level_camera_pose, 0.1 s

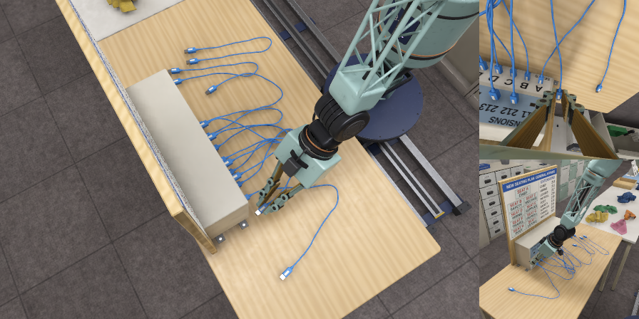R 53 963 216, -41 84 -36, 64 -1 -77, 15. Camera 1093, -2 94 33, 100 2 0
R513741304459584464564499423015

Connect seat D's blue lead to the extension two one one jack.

R510735313454584471554500416000
